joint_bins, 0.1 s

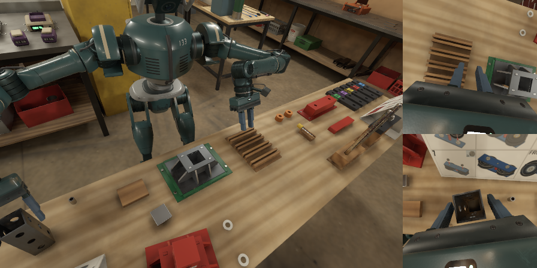R joints 64 73 -56 75 -87 66 -23, 554 -501 121, 50 20 -84, 36 -93 0, 78. L joints 84 55 -76 128 -115 95 78, 450 212 157, 48 8 -88, 16 -99 0, 28. Torso joints 327. Base. Camera 851 -211 651, -60 34 -72, 40 91 10

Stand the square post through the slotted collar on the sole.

127 128 128 128 128 127 128 180 128 128 128 128 128 128 128 65 128 128 128 128
